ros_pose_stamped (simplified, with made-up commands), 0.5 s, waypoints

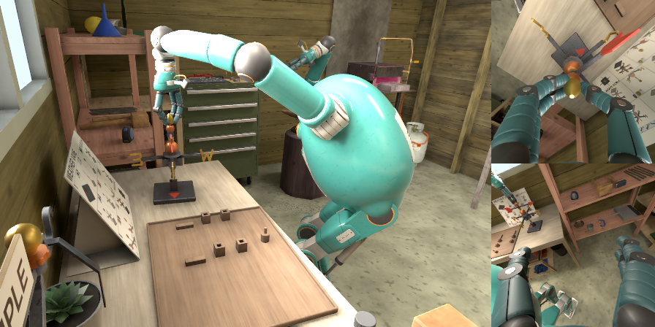R 286 -294 361, 70 51 -50, 48 -85 -21, 126, tips 0 -75 146, 12 74 147, -12 74 147. L 533 368 263, 0 0 -100, 22 98 0, 14, tips 0 17 145, 12 -14 146, -12 -15 146. Base. Camera 20 1261 525, 26 -89 -37, -96 -29 2
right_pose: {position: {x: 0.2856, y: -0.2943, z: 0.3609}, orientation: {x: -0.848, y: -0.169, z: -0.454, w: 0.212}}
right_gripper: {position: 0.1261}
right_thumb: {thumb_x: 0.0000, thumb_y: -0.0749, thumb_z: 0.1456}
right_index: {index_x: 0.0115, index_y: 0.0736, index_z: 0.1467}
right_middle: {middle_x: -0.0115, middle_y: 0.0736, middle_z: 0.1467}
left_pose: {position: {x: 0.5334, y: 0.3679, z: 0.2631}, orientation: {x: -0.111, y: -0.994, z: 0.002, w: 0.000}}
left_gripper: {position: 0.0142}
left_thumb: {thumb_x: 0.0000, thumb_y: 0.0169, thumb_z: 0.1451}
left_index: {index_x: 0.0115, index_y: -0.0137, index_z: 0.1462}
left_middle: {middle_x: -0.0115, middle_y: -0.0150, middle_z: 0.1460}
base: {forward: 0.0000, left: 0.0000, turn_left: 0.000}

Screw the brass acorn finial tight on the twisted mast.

right_pose: {position: {x: 0.2854, y: -0.2947, z: 0.3608}, orientation: {x: -0.848, y: -0.169, z: -0.454, w: 0.213}}
left_pose: {position: {x: 0.5338, y: 0.3674, z: 0.2635}, orientation: {x: -0.617, y: -0.787, z: -0.002, w: -0.002}}
left_gripper: {position: 0.0003}
left_thumb: {thumb_x: 0.0000, thumb_y: -0.0039, thumb_z: 0.1359}
left_index: {index_x: 0.0115, index_y: 0.0020, index_z: 0.1394}
left_middle: {middle_x: -0.0115, middle_y: 0.0000, middle_z: 0.1399}
base: {forward: -0.0001, left: -0.0003, turn_left: 0.000}
